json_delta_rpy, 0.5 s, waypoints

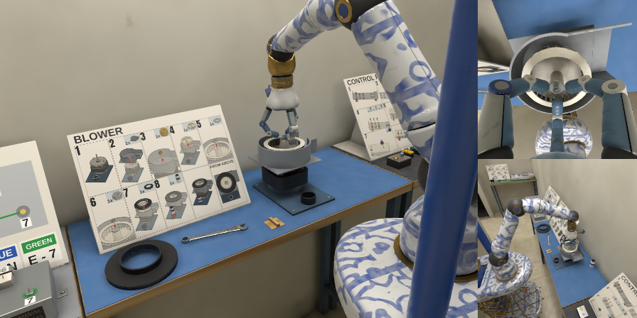R 540 93 989, 0 -1 -100, -48 -88 1, 27, tips 0 -22 132, 18 11 132, -18 11 132. Base. Camera -359 518 1351, 88 -28 -39, -33 -94 -7

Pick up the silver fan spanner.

{"arm": {"position": {"x": 0.0, "y": 0.1, "z": 6.9}, "rotation": {"roll": 0.0, "pitch": 0.1, "yaw": 0.0}, "grip": 0.26, "thumb": {"thumb_x": 0.0, "thumb_y": -4.9, "thumb_z": 0.0}, "index": {"index_x": 4.9, "index_y": 2.4, "index_z": 0.2}, "middle": {"middle_x": -4.5, "middle_y": 2.8, "middle_z": 0.0}}, "base": {"forward": 0.1, "left": 0.1, "turn_left": 0.0}}
